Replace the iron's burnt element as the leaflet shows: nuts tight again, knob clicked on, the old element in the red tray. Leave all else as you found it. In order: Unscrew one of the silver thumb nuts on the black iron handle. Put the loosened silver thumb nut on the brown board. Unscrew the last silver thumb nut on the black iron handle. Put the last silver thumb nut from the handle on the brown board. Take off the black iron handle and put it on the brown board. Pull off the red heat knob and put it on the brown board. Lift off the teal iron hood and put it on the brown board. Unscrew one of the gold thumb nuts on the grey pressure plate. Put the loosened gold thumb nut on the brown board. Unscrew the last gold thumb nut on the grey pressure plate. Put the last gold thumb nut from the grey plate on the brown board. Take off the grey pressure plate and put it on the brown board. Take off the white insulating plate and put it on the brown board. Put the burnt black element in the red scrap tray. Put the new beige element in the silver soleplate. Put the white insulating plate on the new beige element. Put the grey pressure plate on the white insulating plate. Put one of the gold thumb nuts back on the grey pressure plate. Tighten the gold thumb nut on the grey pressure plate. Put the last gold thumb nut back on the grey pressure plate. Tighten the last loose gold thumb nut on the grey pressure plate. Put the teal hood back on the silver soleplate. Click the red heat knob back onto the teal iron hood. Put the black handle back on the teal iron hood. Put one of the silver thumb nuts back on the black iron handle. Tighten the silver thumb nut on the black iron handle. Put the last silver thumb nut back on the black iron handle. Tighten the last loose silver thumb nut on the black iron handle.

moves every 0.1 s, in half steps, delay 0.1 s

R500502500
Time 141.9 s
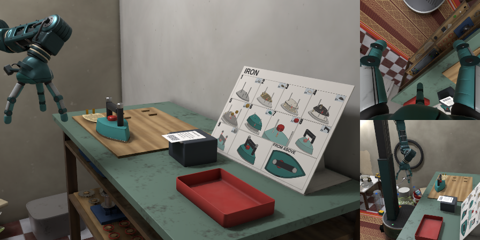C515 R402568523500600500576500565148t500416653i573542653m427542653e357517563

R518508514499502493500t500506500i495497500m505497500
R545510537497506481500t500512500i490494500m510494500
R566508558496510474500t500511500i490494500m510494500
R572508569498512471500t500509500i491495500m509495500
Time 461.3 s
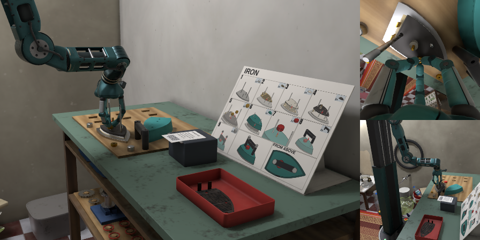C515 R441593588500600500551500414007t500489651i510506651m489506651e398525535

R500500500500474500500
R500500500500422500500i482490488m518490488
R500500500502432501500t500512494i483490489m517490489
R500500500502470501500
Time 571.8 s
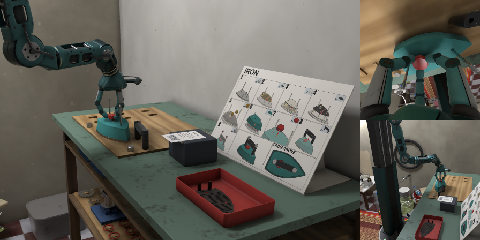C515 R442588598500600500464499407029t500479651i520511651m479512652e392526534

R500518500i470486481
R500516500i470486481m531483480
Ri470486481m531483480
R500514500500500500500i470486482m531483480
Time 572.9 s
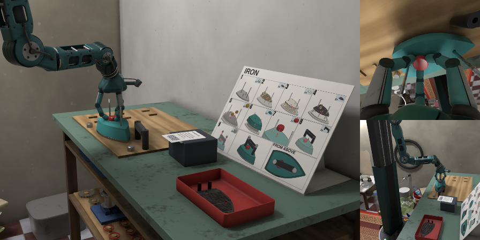C515 R442590598500600500464500407029t500479651i520511651m479512652e392526534

R500504500i469487481m531483479
Ri469487481
Ri469487481m531483479
Ri469487481m531483479
Ri469487481m531483479
Ri469487481m531483479
R500506500i469487481m531483479
R500508500i469487482m532483479
Ri469487481m531483479
Ri469487482m531483480
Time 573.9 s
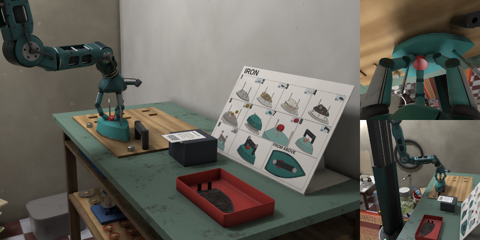C515 R442590598500600500464500407029t500479652i520511651m479512652e391526534

Ri469487481m531483479
Ri469487481m531483479
Rt500517492i476490488m525487486
Rt500506498i491497497m509495497
Rt500499500i501500500m500500501
Rt500499500m499500500
Rt500498500i501501500m499501500
Rt500498500i501501500m499501499
Rt500493500i505503500m496503500
Rt500491500i508505500m492505500
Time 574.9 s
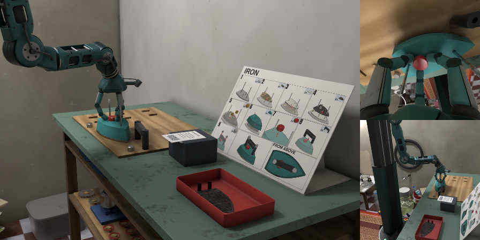C515 R442590598500600500464500407035t500475652i522513652m476514652e392526534

Rt500492500i507504500
Rm494504500
R500502500m496502500
R500480500m497502500
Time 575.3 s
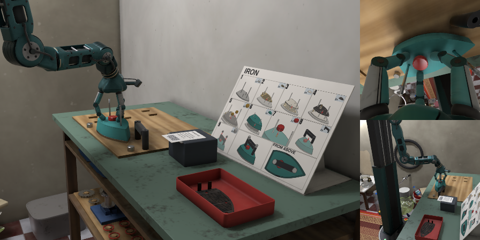C515 R442590598500600500464500407053t500466652i529517652m469518652e392526534

R501454498500498500500m501500500
R508432492500496500500m503498500
R520420480500494500500
R540426463500492500500
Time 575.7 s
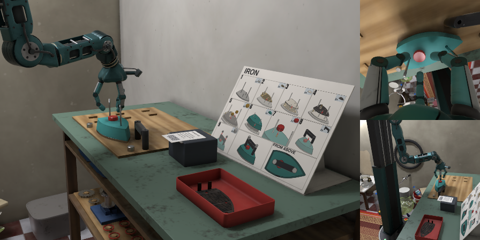C515 R443578597500600500466500406053t500466652i530517652m469518652e391526533

R557446445499490502500
R569470432499490502500
R575488426498490499500
R575508424498490499500
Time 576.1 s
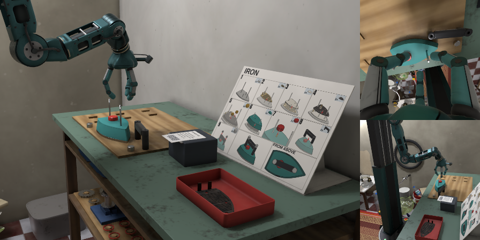C515 R455567585500600501473501404052t500466652i530517652m470517652e396525533

R574522428498490499500
R559548441500492500500
R546566457500492500500
R525574474498494499500
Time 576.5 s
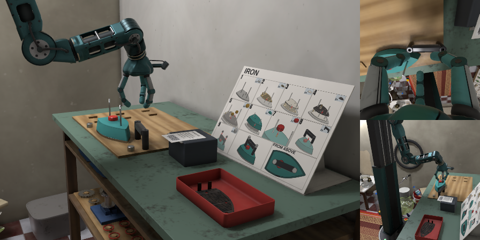C515 R469573572500600501479501402052t500466652i530517652m470517652e403524532

R512566488498494499500
R502544496
hold
R500506500
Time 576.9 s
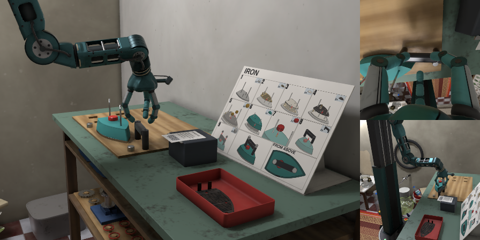C515 R471583569500600500482500402052t500466652i530517652m470517652e405524532

hold
hold
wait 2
R500526500
R501544498500502500500
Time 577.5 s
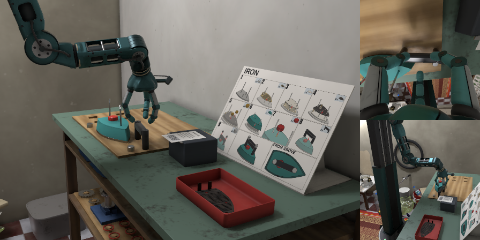C515 R471583569500600500482500402052t500466652i530517652m470517652e405524532

R501550498
R503540499500502500500
R501524498
R500512500
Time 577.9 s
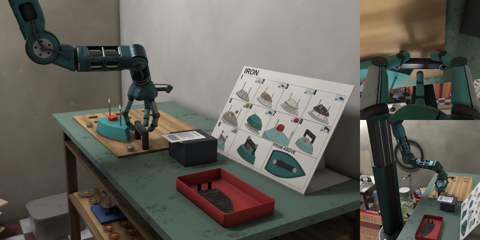C515 R472590569500600500481500402052t500466652i530517652m470517652e406523532

hold
hold
Rt500502500i498499500m502499500
Rt500508500i494496500m506496500
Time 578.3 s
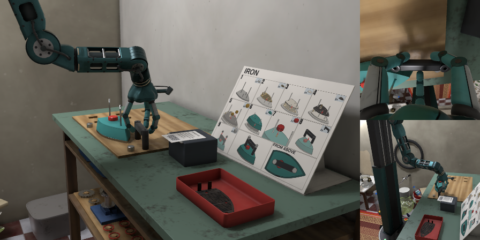C515 R472591569500600500481500402052t500466652i530517652m470517652e406523532

Rt500511500i491495500m510494500
Rt500501500i497499500m503498500
Rt500506498i491495497m509495497
Rt500512495i485491493m515491493
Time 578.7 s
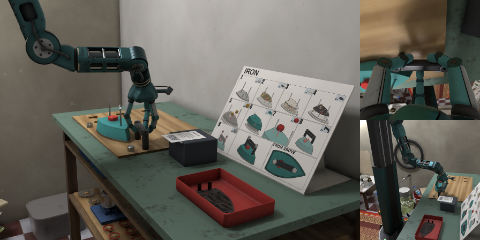C515 R472591569500600500481500402037t500473652i523513652m477513652e406523532

Rt500514495i484491493m516491493
hold
Rm516491493
Rm517490492
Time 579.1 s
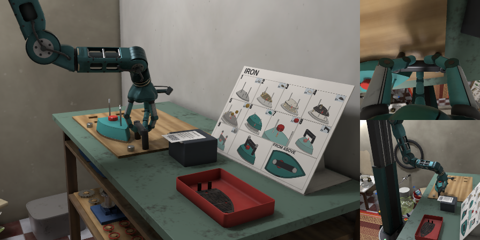C515 R472591569500600500481500402026t500481650i516509649m478513652e406523532

Ri490494495
Rt500507497i489494495
Ri489494494m518490491
Rt500508497m519489491
Ri489493494
hold
R500502500
R500492500
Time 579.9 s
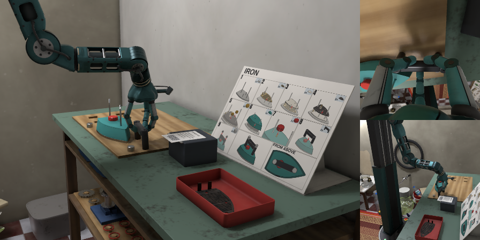C515 R472591569500600500481500402025t500482650i516509649m477513652e406523532

R500482500
R500476500
R498478499
R498488499
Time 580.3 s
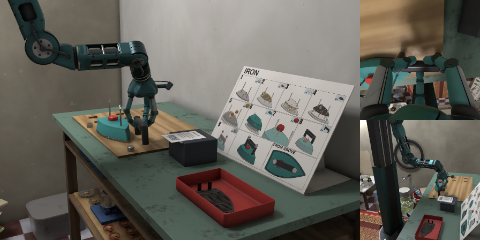C515 R472586569500600500481500402025t500482650i515509649m477513652e406524532

hold
hold
hold
R502470501500498500500
R499432502499494502500
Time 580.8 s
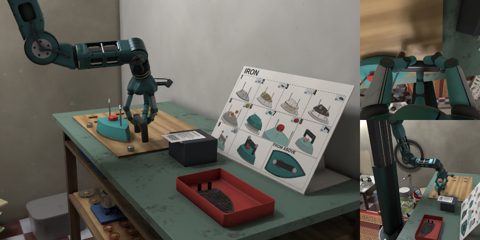C515 R471585569500600500481500402025t500482650i515509649m477513652e405524532

R491408509499490502500
R479408522498488504500
R462416540498488504500
R447432555498488504500
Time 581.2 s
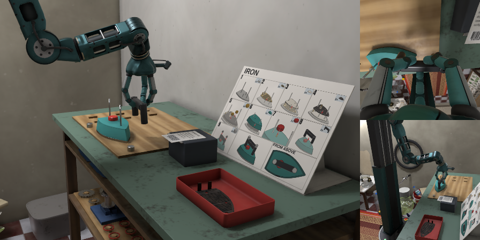C515 R470567571499600499487499401025t500482650i515509649m477513652e407523533

R434452565498490504500
R429466571498490504500
R433480567498490504500
R444490558498490504500
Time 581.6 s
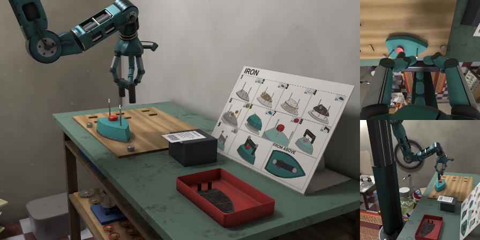C515 R455555585497600498496497400024t500482650i515509649m477513652e404523538

R456504544501494503500
R471514531501496503500
R485514515
R495508506
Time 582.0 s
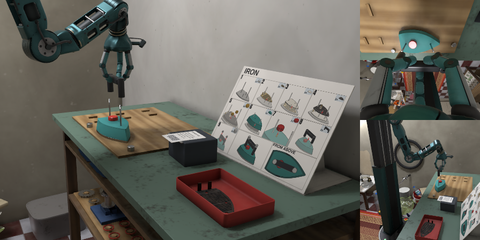C515 R447554593496600497500497400024t500482650i515509649m477513652e402523540

hold
hold
hold
R498512499
R498516499
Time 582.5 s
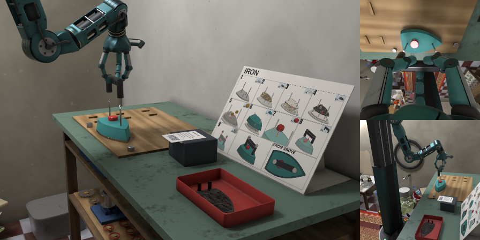C515 R447555594496600497500497400024t500482650i515509649m477513652e402523540

R498520499
R500518500
R500518500
R500518500
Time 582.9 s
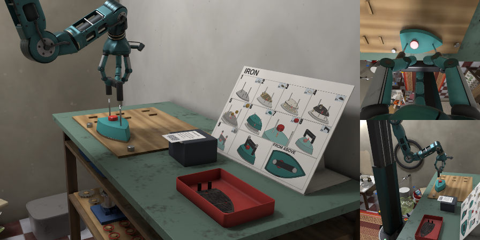C515 R446557594495600497500497400024t500482650i515509649m477513652e401524539

R500520500
R500520500
R500516500
R498514499
